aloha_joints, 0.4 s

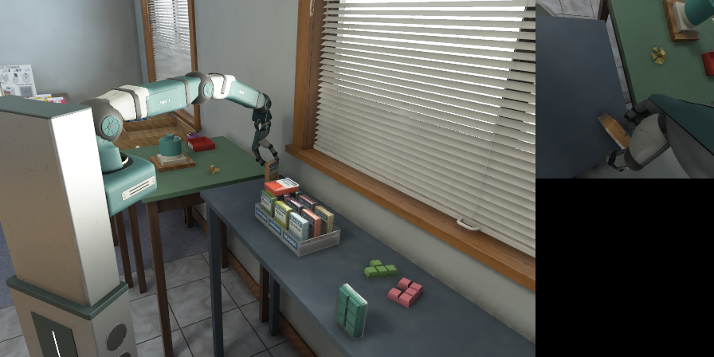R joints 9 78 35 59 -94, 749 -149 96, 6 -62 -78, 16 78 -60, 48, tips 15 15 124, 21 78 125, 4 78 125. Torso joints 777. Base. Camera -582 -727 643, 84 37 -39, 41 -91 2
[0.163, 1.364, 0.605, 1.022, -1.645, 0.50, 0.015, 0.015, 0.124, 0.021, 0.078, 0.125, 0.004, 0.078, 0.125, 0.777, 0.000, 0.000, 0.000]

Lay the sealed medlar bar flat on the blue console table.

[0.163, 1.412, 0.575, 1.001, -1.646, 0.34, 0.015, 0.023, 0.125, 0.021, 0.069, 0.125, 0.004, 0.069, 0.125, 0.777, 0.000, 0.000, 0.000]
